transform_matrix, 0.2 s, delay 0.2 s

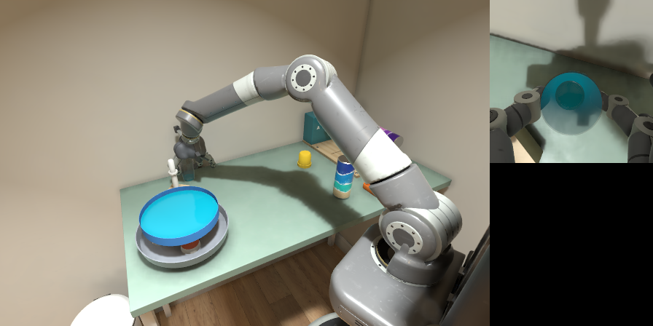R 826 83 51, 42 -5 -91, -13 -99 0, 48, tips 0 -38 176, 30 100 174, 0 33 178, -30 100 173. Base. Camera 3 535 614, 63 -58 -52, -70 -71 -5
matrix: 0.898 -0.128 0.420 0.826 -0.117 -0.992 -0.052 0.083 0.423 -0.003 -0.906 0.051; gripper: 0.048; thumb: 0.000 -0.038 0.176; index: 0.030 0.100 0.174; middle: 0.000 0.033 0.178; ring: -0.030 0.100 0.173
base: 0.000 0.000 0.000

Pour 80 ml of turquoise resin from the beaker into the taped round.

matrix: 0.898 -0.128 0.420 0.826 -0.118 -0.992 -0.051 0.083 0.423 -0.004 -0.906 0.073; gripper: 0.058; thumb: 0.000 -0.044 0.176; index: 0.030 0.101 0.174; middle: 0.000 0.039 0.178
